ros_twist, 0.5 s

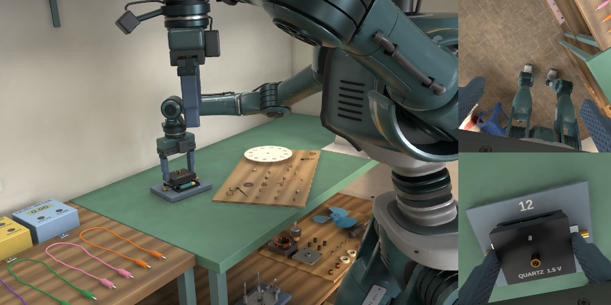R 492 -520 57, 1 1 -100, -79 -61 -1, 79. L 392 140 410, 0 0 -100, 0 -100 0, 110. Base. Camera 352 837 571, -1 -95 -32, -100 3 -5

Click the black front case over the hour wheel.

right_twist: {linear: {x: -0.001, y: -0.001, z: -0.013}, angular: {x: 0.00, y: 0.00, z: 0.00}}
right_gripper: {position: 0.072}
left_twist: {linear: {x: 0.000, y: 0.000, z: 0.000}, angular: {x: 0.00, y: 0.00, z: 0.00}}
left_gripper: {position: 0.110}
cmd_vel: {linear: {x: 0.000, y: 0.000}, angular: {z: 0.000}}
